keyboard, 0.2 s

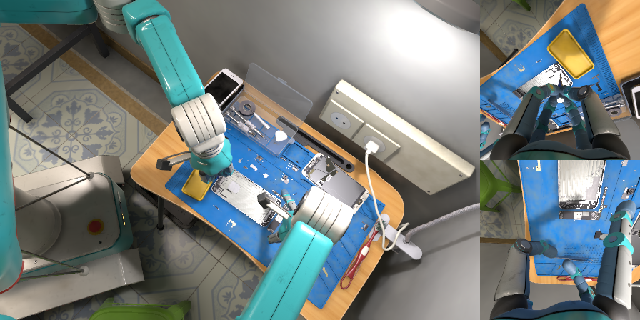R 142 704 105, 0 100 0, 99 0 16, 16, tips 0 -15 111, 93 0 111, 0 14 111, -95 0 110. L -18 691 243, 11 99 -3, -90 11 43, 4, tips 0 9 123, 9 0 123, 0 -8 123, -10 0 123. Base. Camera 785, 4 93 36, 100 -5 0

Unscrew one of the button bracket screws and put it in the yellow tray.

L> a1 k2 q16 x4
